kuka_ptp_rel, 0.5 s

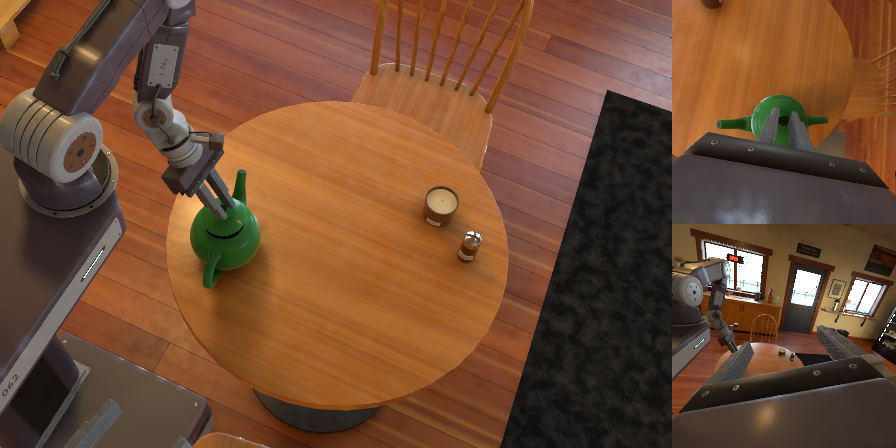R joints 32 35 114 67 99 4, 390 -115 549, 14 99 -7, 91 -10 40, 110. L joints 82 64 142 133 38 -45, 206 374 173, 46 -2 -89, -6 -100 -1, 19. Torso joints 828. Camera 646 -274 1508, -15 46 -87, 91 41 6

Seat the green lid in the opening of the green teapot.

L: PTP_REL {A1 0.26, A2 3.17, A3 -2.47, A4 -0.20, A5 -0.04, A6 0.13}
L: GRIP(9.9)
